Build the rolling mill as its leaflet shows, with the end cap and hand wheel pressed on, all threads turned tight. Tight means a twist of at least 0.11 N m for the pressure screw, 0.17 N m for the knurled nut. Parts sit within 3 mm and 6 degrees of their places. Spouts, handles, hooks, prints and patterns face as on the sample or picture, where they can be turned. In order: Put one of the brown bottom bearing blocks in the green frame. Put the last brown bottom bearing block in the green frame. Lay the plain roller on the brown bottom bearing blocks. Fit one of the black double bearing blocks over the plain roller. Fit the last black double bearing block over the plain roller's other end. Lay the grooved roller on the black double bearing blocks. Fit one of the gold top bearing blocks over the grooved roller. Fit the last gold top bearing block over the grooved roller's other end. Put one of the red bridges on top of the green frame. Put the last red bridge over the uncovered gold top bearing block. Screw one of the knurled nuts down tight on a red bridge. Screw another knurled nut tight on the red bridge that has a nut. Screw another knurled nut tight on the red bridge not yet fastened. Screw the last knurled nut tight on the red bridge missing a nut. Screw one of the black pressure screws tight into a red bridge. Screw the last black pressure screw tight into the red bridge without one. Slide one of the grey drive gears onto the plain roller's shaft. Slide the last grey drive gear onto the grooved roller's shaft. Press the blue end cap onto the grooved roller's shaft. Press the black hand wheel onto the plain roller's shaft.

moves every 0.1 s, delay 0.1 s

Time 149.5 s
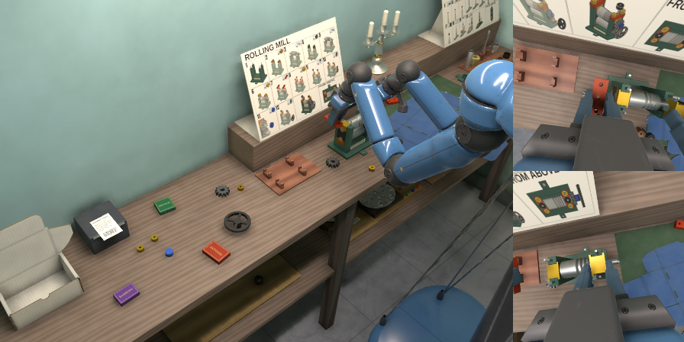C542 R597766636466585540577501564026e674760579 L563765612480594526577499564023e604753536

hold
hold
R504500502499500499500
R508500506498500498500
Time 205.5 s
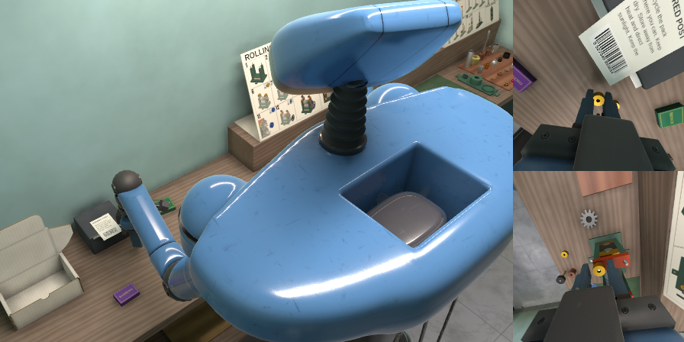C542 R580769617500600500432500574031e573730539 L412796503500600500506500600019e455754438

R501500500500461500500
R501499500500482500500
R500499500500495500500
hold
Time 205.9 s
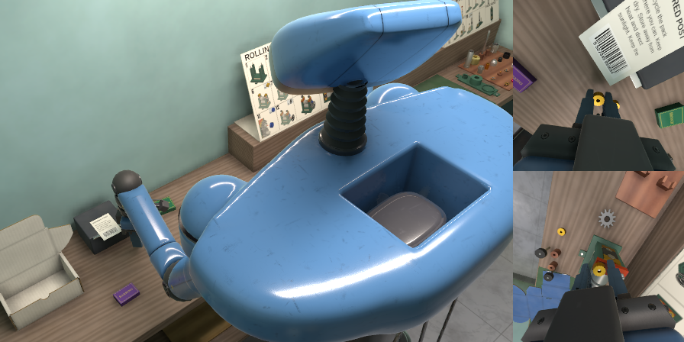C542 R580769616500600500404500527031e573730539 L412796503500600500506500600019e455754438

hold
R500500499500501500469
hold
hold
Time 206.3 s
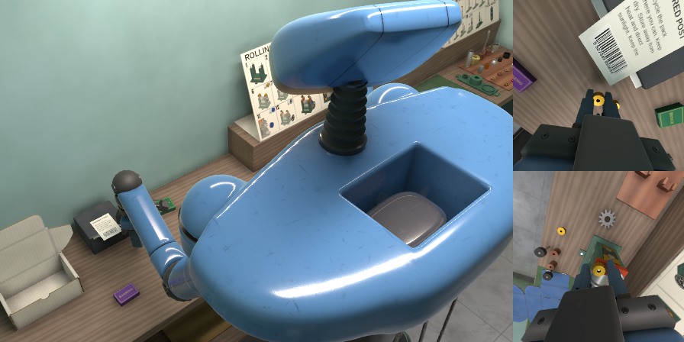C542 R580769616500600500404500527031e573731539 L412796503500600500506500600019e455754438

hold
hold
hold
R501499500500512500500
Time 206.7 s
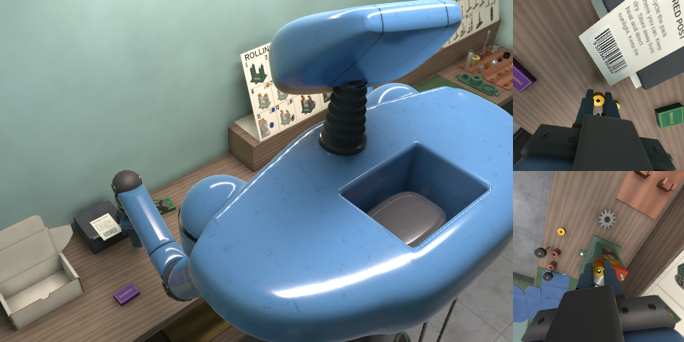C542 R580769616500600500404500527020e573731539 L412796503500600500506500600019e455754438

R501499500500532500500
R501499500500546500500
R501499500500551500500
R501499500500552500500
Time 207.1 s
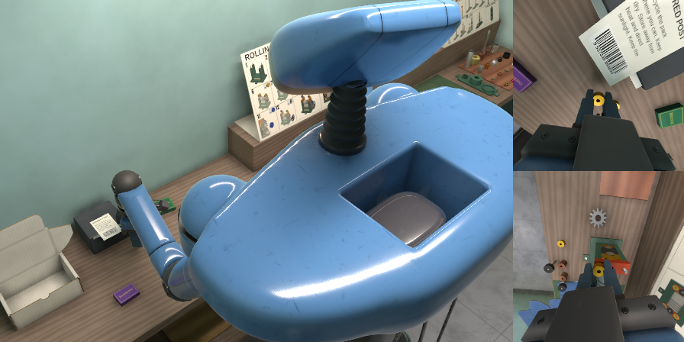C542 R579769616500600500423500564020e573730539 L412796503500600500506500600019e455754438

R501499500500552500500
R501499499500551500500
R501499499500551500500
R501499499500552500500
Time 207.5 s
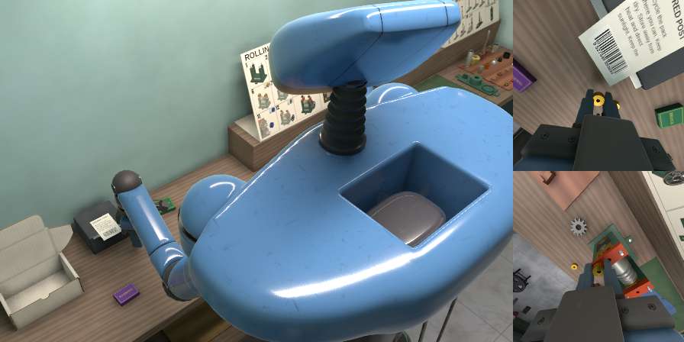C542 R579769617500600500492500600020e573730539 L412796503500600500506500600019e455754438

R502499499500552500500
R502499498500551500500
R501499498500551500500
R501499498500552500500
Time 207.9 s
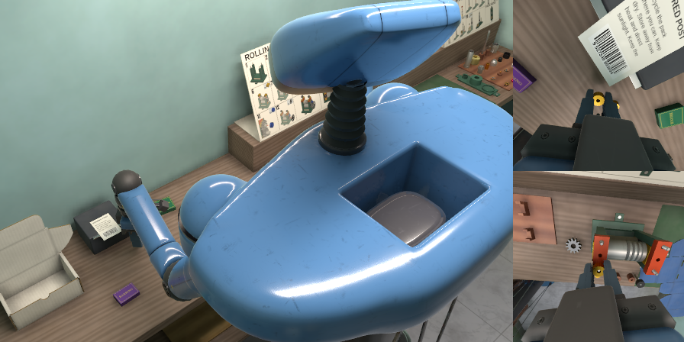C542 R579769617500600500565500576020e573730539 L412796503500600500506500600019e455754438

R501499498500552500500
R501499498500551500500
R501499498499551500500
R501499498499551500500
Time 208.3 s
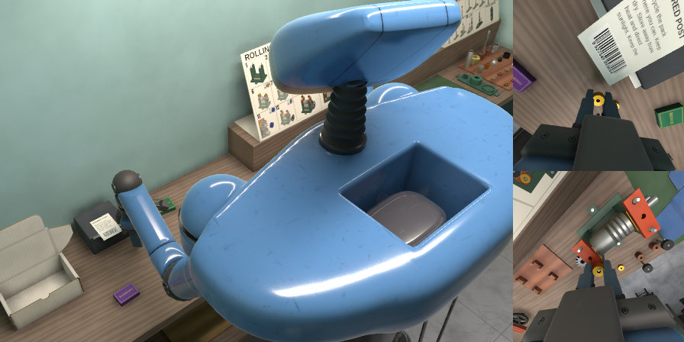C542 R580769617500600500600500507020e573730539 L412796503500600500506500600019e455754438

R500499498500552500500
R500499498500552500500
R500499498499551500500
R500499498499551500500
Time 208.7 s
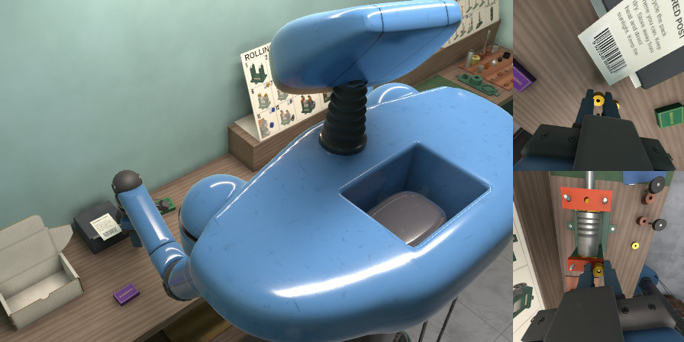C542 R580769617500600500575500434020e573730539 L412796503500600500506500600019e455754438

R500499498500551500500
R500499498500551500500
R499499498500552500500
R499499499500551500500
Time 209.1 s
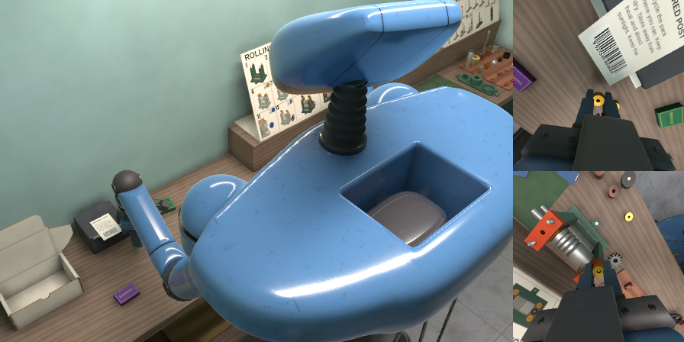C542 R580769617500600500506500400020e573731539 L412796503500600500506500600019e455754438

R499499499500551500500
R499499499500552500500
R500499499500551500500
R500499500500551500500
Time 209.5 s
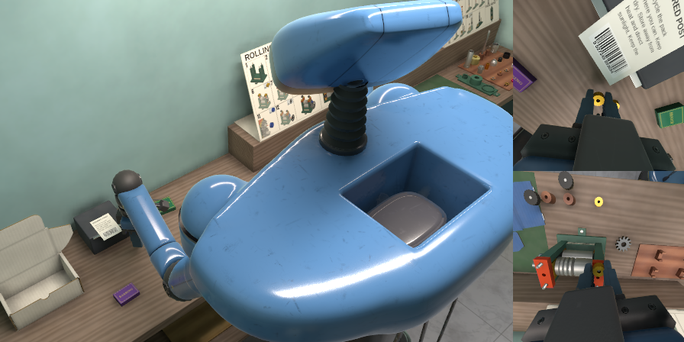C542 R580769616500600500433500425020e573731539 L412796503500600500506500600019e455754438

R500499500500552500500
R500498500500540500500
R500498500500518500500
hold
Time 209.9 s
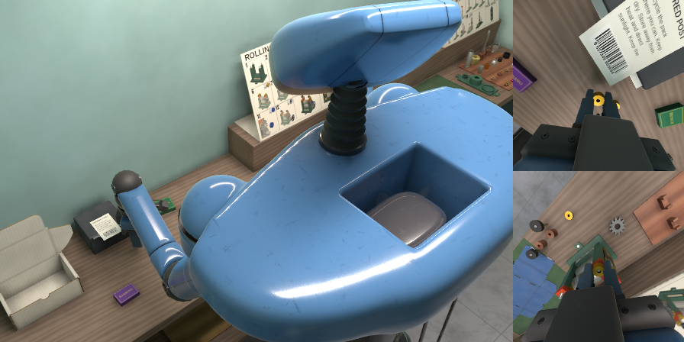C542 R580769616500600500401500488020e573731539 L412796503500600500506500600019e455754438

hold
R500498500500500500510
hold
hold
hold
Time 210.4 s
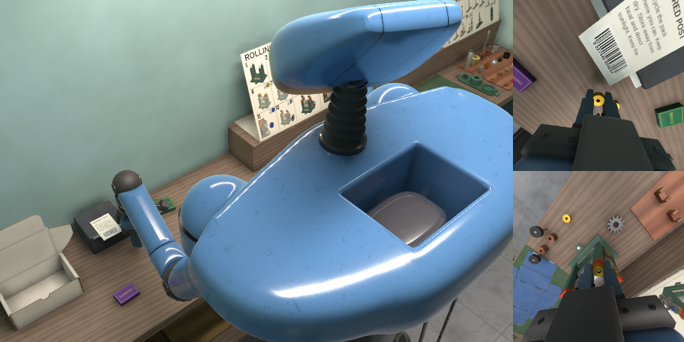C542 R580769616500600500400500491022e573731539 L412796503500600500506500600019e455754438

hold
hold
R500501499500496500500
R500500500500478500500
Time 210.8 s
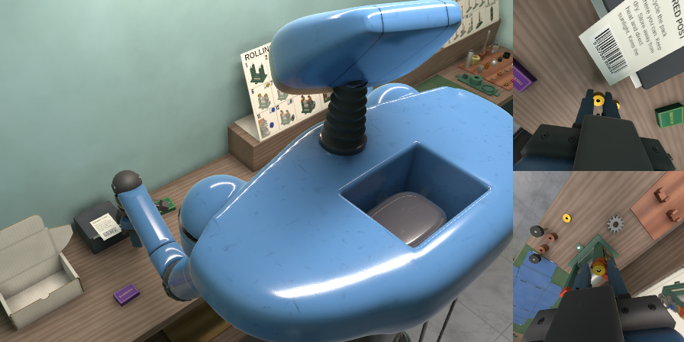C542 R580769616500600500400500491030e573730539 L412796503500600500506500600019e455754438

R500500500500459501500
R500500499500451501500
R501500499500449500500
R500500500500449500500
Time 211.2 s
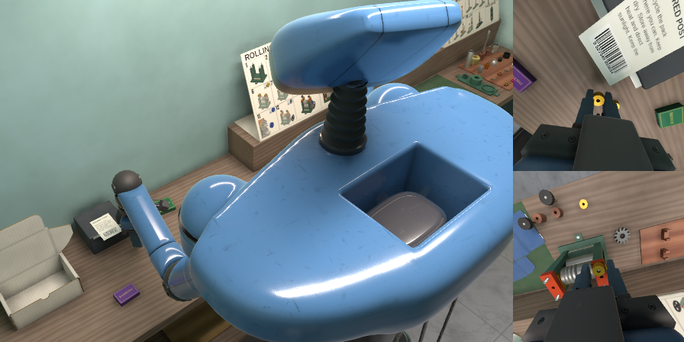C542 R580769616500600500424500435030e573731539 L412796503500600500506500600019e455754438

R500500500500449500500
R500499500500448500500
R500499500500448500500
R500500499500449500500
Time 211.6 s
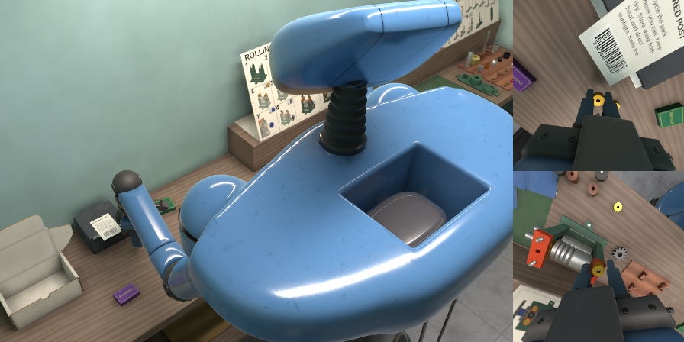C542 R580769617500600500493500400030e573730539 L412796503500600500506500600019e455754438

R500500499500449500500
R500500500500448500500
R500499500500448500500
R500499500500449500500
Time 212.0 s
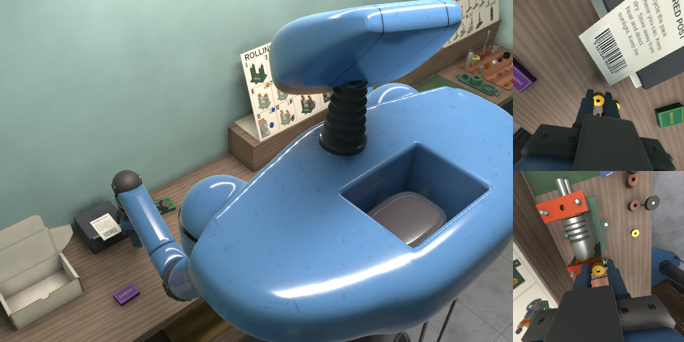C542 R580769616500600500566500425030e573731539 L412796503500600500506500600019e455754438

R500500500500449500500
R500500500500449500500
R500500499500449500500
R500500499500449500500
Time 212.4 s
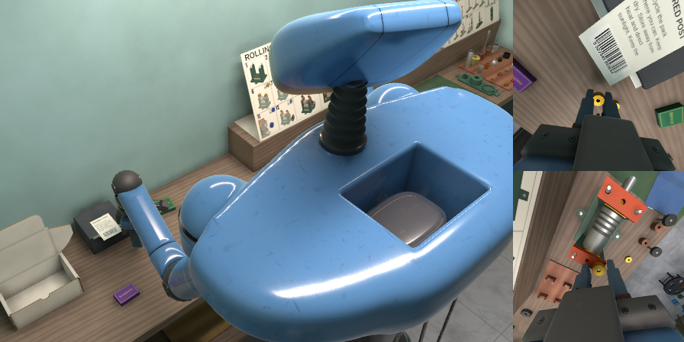C542 R580769617500600500600500494030e573730539 L412796503500600500506500600019e455754438

R500500500500448500500
R501499500500448500500
R501499500500449500500
R500500499500449500500
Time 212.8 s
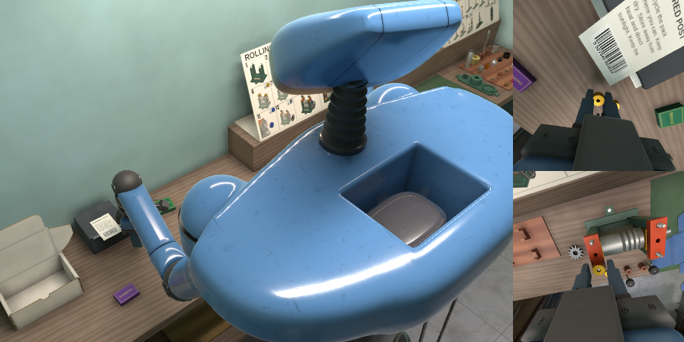C542 R580769616500600500574500567030e573731539 L412796503500600500506500600019e455754438

R500500499500449500500
R500500500500449500500
R500499500500448500500
R500499500500448500500
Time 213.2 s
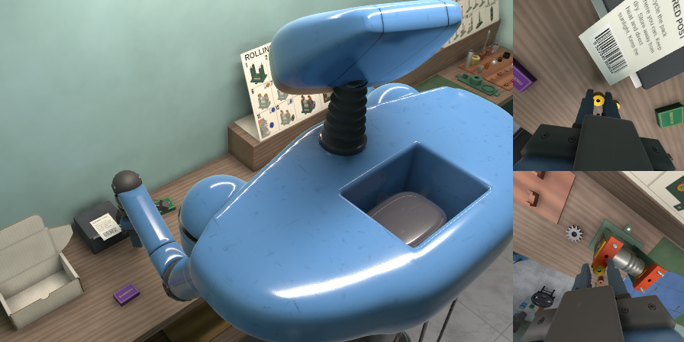C542 R580770616500600500505500600030e573731539 L412796503500600500506500600019e455754438

R500500500500449500500
R500500500500449500500
R500500499500449500500
R500499499500449500500
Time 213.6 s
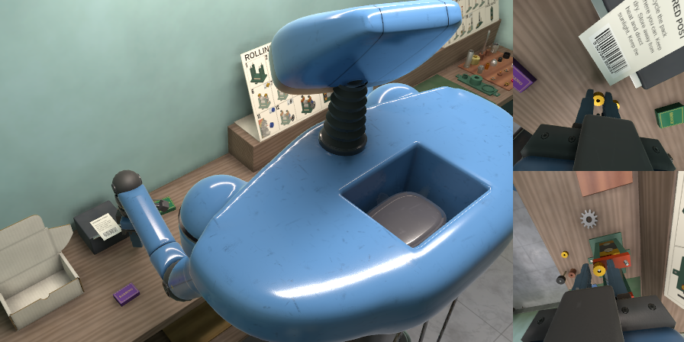C542 R580770617500600500433500574030e573730539 L412796503500600500506500600019e455754438

R500500500500452500500
R500500500500471500500
R500499500500490500500
hold
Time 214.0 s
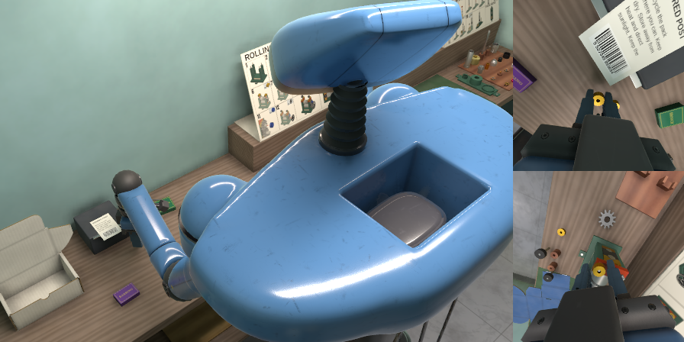C542 R580770616500600500404500527030e573730539 L412796503500600500506500600019e455754438

hold
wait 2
R500501500
hold
R501501500
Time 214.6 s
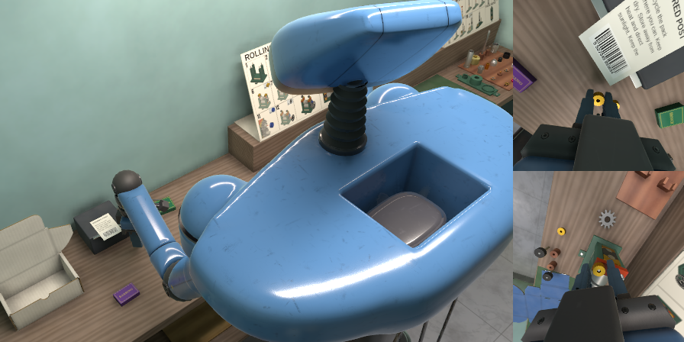C542 R580770617500600500404500527030e573730539 L412796503500600500506500600019e455754438

hold
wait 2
R500499500500500500469
hold
hold
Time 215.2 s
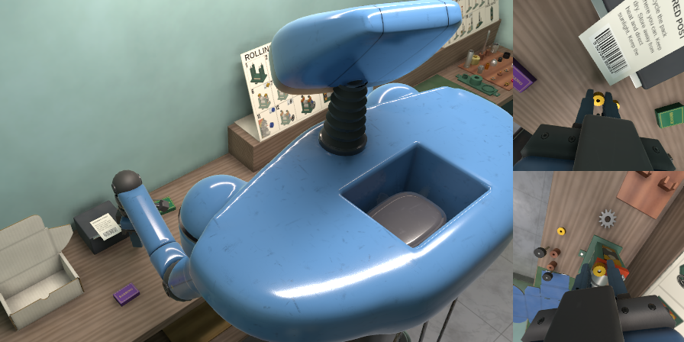C542 R580770617500600500404500527030e573730540 L412796503500600500506500600019e455754438

hold
hold
hold
R500500499500512500500
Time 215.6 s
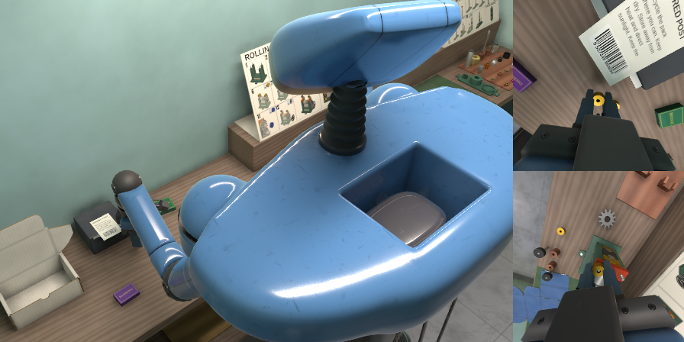C542 R580770617500600500404500527019e573730540 L412796503500600500506500600019e455754438

R500500499500533500500
R500500499500547500500
R500500499500550500500
R501500499500551500500
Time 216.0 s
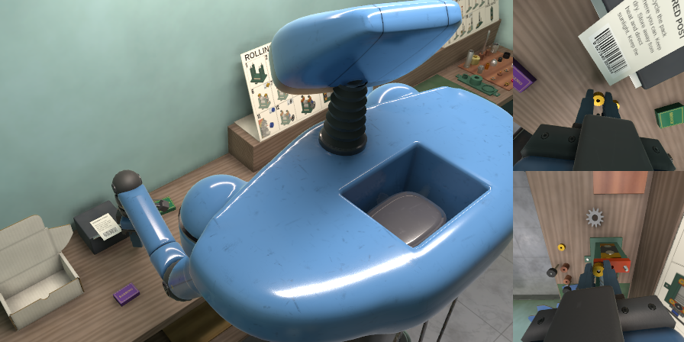C542 R580770617500600500430500572019e573730540 L412796503500600500506500600019e455754438

R501499499500552500500
R500499499500552500500
R500499499500551500500
R500499499500551500500
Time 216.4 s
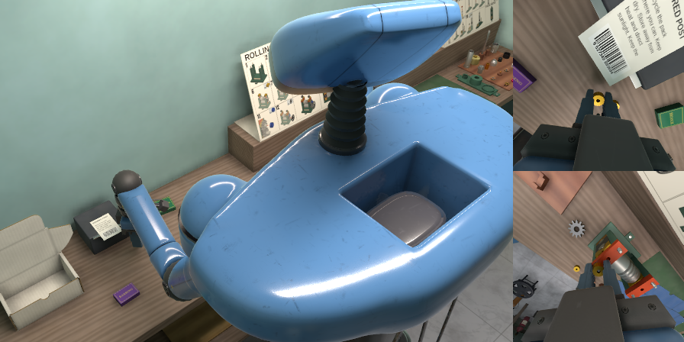C542 R580770617500600500502500600019e573730539 L412796503500600500506500600019e455754438

R500499499500551500500
R500499500500551500500
R500499500500551500500
R501499500500552500500
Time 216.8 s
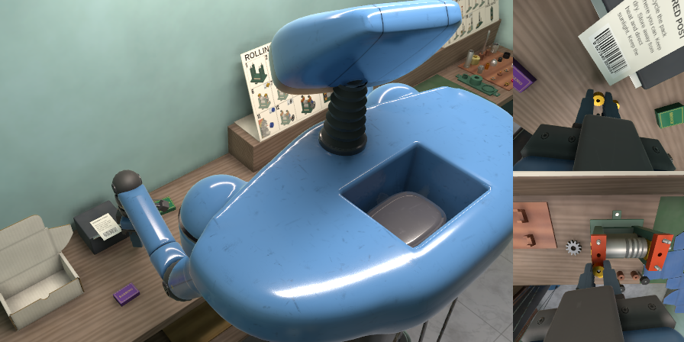C542 R580770617500600500572500569019e573731539 L412796503500600500506500600019e455754438

R501499500500552500500
R501499500500551500500
R500499500500551500500
R500499500500552500500
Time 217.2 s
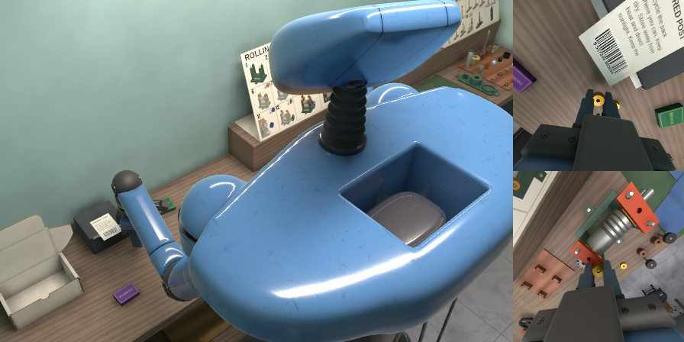C542 R580770617500600500600500498019e573731539 L412796503500600500506500600019e455754438

R501499500500552500500
R501499500500551500500
R501499500500551500500
R501499500500551500500
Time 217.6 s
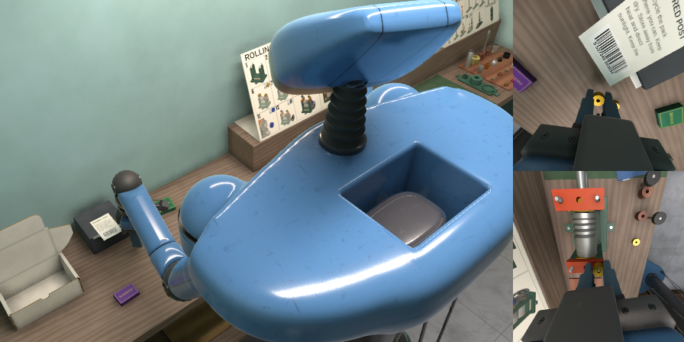C542 R580770617500600500569500427019e573731539 L412796503500600500506500600019e455754438

R501499500500552500500
R501499500500552500500
R501499500500551500500
R501499499500551500500
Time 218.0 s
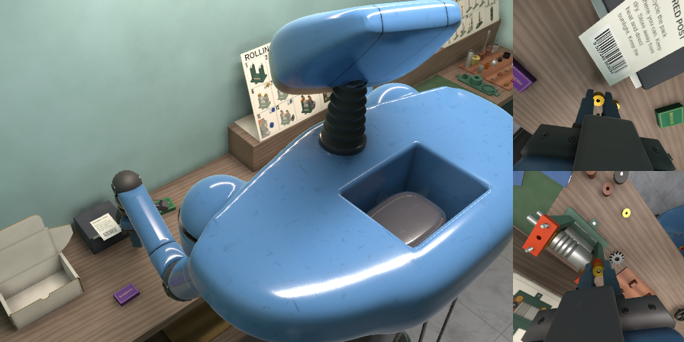C542 R580770617500600500497500400019e573731539 L412796503500600500506500600019e455754438

R501499499500552500500
R501499499500551500500
R501499499500551500500
R501499499500552500500
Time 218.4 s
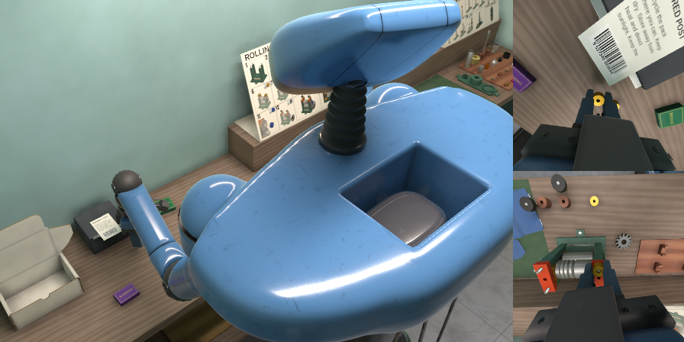C542 R580770617500600500427500432019e573731539 L412796503500600500506500600019e455754438

R501499499500552500500
R501499499500539500500
R501499499500518500500
R501499499500505500500
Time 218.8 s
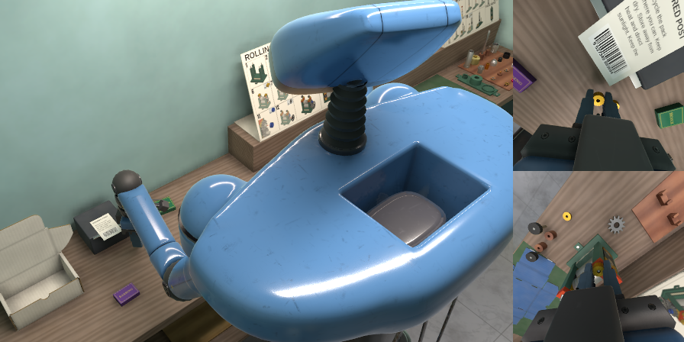C542 R580770617500600500401500490019e573731539 L412796503500600500506500600019e455754438

hold
hold
R501499499500499500512
hold
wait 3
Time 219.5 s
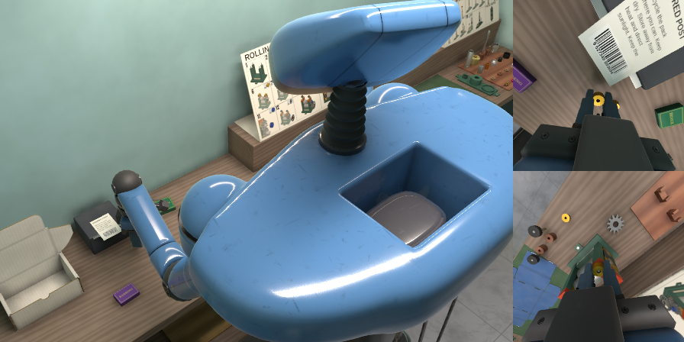C542 R580770617500600500400500491025e573731539 L412796503500600500506500600019e455754438

R500499500500500500500
R499500500500488500500
R499500500500467500500
R499499500500453500500
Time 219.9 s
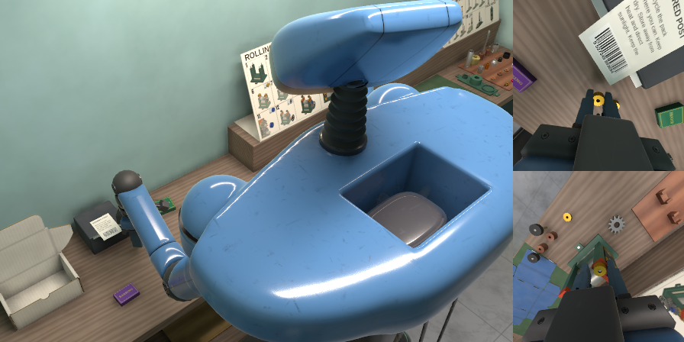C542 R580770617500600500401500484031e573730539 L412796503500600500506500600019e455754438

R500499499500449500500
R500499499500449500500
R500500500500449500500
R500500500500449500500
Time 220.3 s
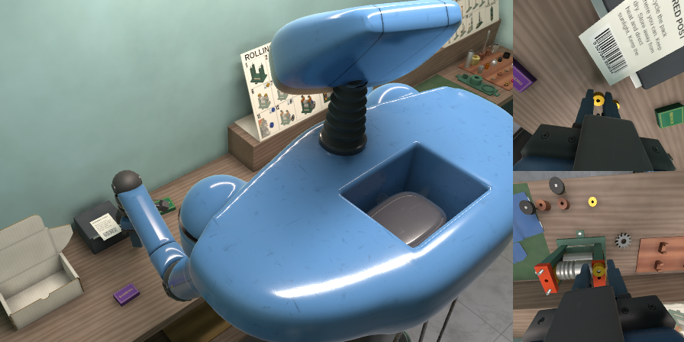C542 R580770617500600500439500421031e573731539 L412796503500600500506500600019e455754438

R500500500500449500500
R500499500500448500500
R500499499500448500500
R500499499500449500500
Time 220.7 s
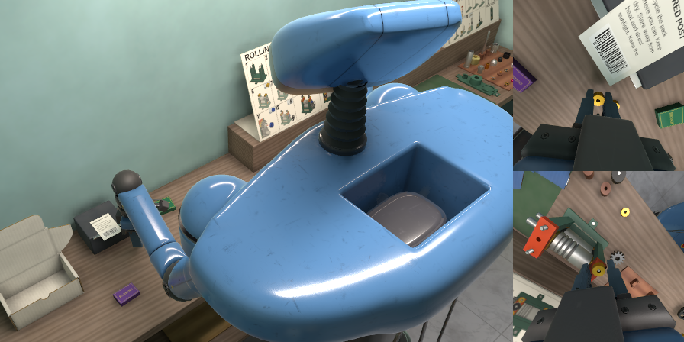C542 R580770617500600500513500401031e573730539 L412796503500600500506500600019e455754438

R500500500500449500500
R500500500500449500500
R500500500499449500500
R500499499499448500500
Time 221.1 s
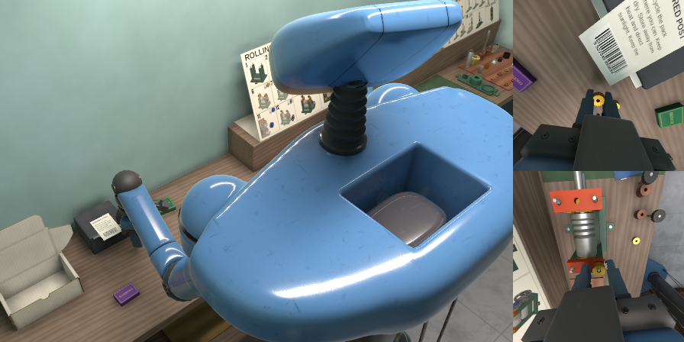C542 R580770617500600500579500439031e573731539 L412796503500600500506500600019e455754438

R500499500500448500500
R500499500500449500500
R500499499500449500500
R500499500500449500500
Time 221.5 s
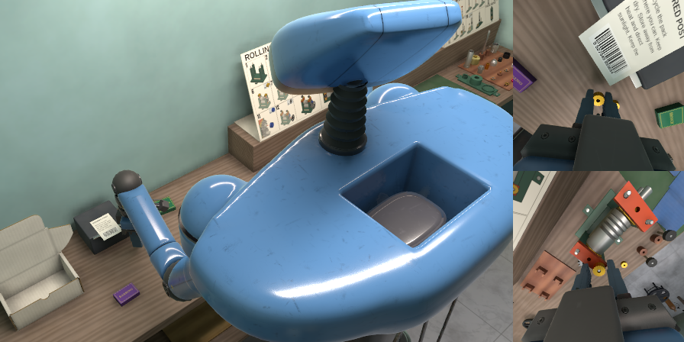C542 R580770617500600500599500514031e572730539 L412796503500600500506500600019e455754438

R500500500500449500500
R500500500500448500500
R500500499500448500500
R501499499500449500500
